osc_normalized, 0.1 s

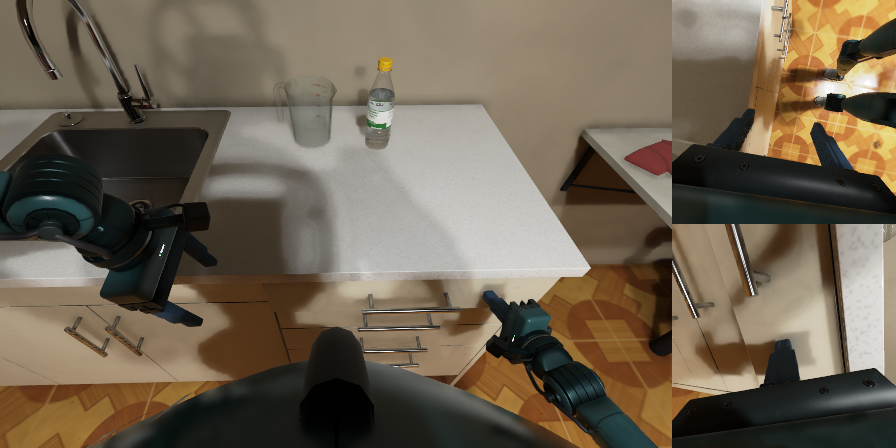R 438 -320 810, 92 18 -35, 35 0 93, 0. L 340 192 1012, 13 -26 -96, -99 1 -14, 79. Base. Head 0 48. Camera 107 0 1405, 67 0 -74, 0 -100 0

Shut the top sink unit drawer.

[0.014, 0.001, -0.002, -0.008, -0.020, -0.002, 0.97, 0.000, 0.000, 0.000, 0.000, 0.000, 0.000, -0.43, 0.000, 0.000, 0.000, 0.000, 0.000]
